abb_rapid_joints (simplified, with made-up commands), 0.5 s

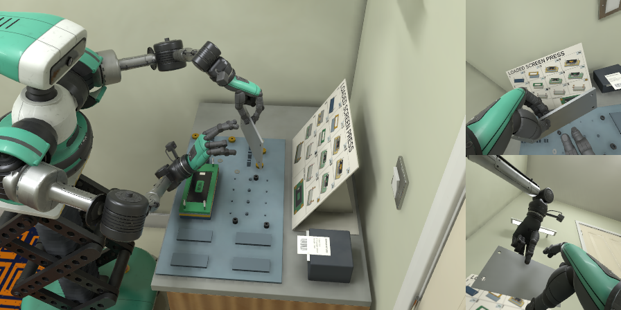R joints 94 18 -119 105 -52 -98 131, 557 62 239, 94 34 0, 6 -16 98, 96, tips 15 -12 123, 24 106 124, 6 106 125, -10 40 66, -21 39 59. L joints 94 35 -62 99 53 -98 76, 601 106 278, 6 -17 -98, -94 -34 0, 0, tips 15 -39 124, 23 -54 125, 6 -54 125, -10 -43 56, -22 -42 51. Torso joints 219. Base. Camera 680 -966 1080, -9 75 -66, 99 10 -2
T_ROB_R: MoveAbsJ [93.8,18.5,-118.6,104.9,-51.5,-98.0,131.1], v10, fine, tool0;
T_ROB_R: g_MoveTo 96.0;
T_ROB_R: Set_thumb [14.6,-12.0,122.8];
T_ROB_R: Set_index [23.5,106.2,123.9];
T_ROB_R: Set_middle [5.9,105.9,124.8];
T_ROB_R: Set_ring [-9.6,40.3,65.8];
T_ROB_R: Set_little [-21.0,39.1,59.3];
T_ROB_L: MoveAbsJ [94.2,34.8,-61.6,98.8,53.4,-98.2,75.6], v10, fine, tool0;
T_ROB_L: g_MoveTo 0.0;
T_ROB_L: Set_thumb [14.8,-38.7,124.0];
T_ROB_L: Set_index [23.3,-53.7,125.0];
T_ROB_L: Set_middle [5.9,-53.8,124.9];
T_ROB_L: Set_ring [-10.4,-43.1,55.6];
T_ROB_L: Set_little [-22.0,-41.8,51.0];
Set_torso [219.1];
Set_base [0.0,0.0,0.0];

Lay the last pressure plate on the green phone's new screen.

T_ROB_R: MoveAbsJ [94.5,17.6,-117.6,103.8,-48.9,-95.2,129.2], v10, fine, tool0;
T_ROB_R: Set_thumb [14.7,-11.8,123.2];
T_ROB_R: Set_index [23.8,105.7,123.9];
T_ROB_R: Set_middle [5.8,105.7,125.2];
T_ROB_R: Set_little [-21.0,38.6,59.7];
T_ROB_L: MoveAbsJ [94.2,34.8,-61.6,98.8,53.5,-98.2,75.6], v10, fine, tool0;
T_ROB_L: Set_thumb [17.5,-55.8,117.7];
T_ROB_L: Set_index [21.7,-44.8,121.3];
T_ROB_L: Set_middle [5.4,-47.0,121.5];
T_ROB_L: Set_ring [-10.1,-42.6,55.6];
T_ROB_L: Set_little [-21.6,-41.8,50.9];
